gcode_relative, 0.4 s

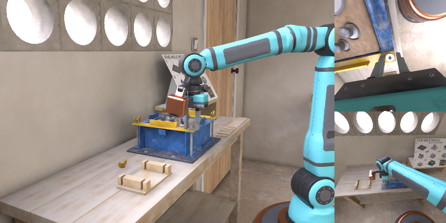R 529 229 118, 0 0 -100, -98 19 0, 33. Camera 304 1252 385, 29 -94 -20, -96 -30 -1

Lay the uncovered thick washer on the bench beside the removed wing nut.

G91 G1 X-0.7 Y0.0 Z0.2 A0.0 B0.0 C0.0 S0.0
